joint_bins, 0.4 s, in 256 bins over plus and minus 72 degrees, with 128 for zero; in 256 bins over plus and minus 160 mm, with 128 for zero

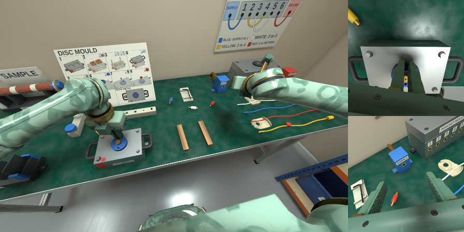R joints 77 75 -72 129 54 -93 -69, 553 -389 173, 76 -32 -56, -39 -92 -2, 77. L joints 78 38 -70 115 121 -129 -74, 453 151 85, -1 0 -100, -22 -98 0, 8. Torso joints 239. Base. Head -12 51. Camera 184 -16 487, 62 -13 -78, -21 -98 0

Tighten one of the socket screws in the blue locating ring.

128 128 128 128 128 128 128 179 121 125 136 129 131 118 81 0 128 128 128 128 128 128
